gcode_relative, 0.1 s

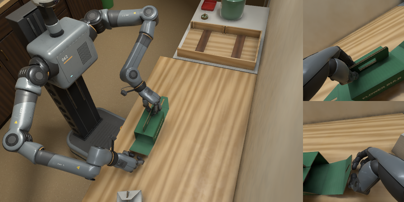R 582 -218 791, -12 64 -76, 97 -9 -24, 1, tips 17 34 107, 25 59 108, 6 44 75, -13 40 67. L 544 3 854, 7 -17 -98, -99 -15 -5, 0, tips 17 -39 123, 24 -55 125, 6 -55 123, -14 -43 56. Base. Camera 1004 -581 1859, -39 50 -78, 85 52 -9

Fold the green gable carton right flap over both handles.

T1 G91 G1 X-0.4 Y4.9 Z1.5 A-0.9 B-0.5 C0.5 S1.5
T2 G91 G1 X-0.3 Y0.2 Z-0.5 A0.0 B0.0 C0.0 S0.4
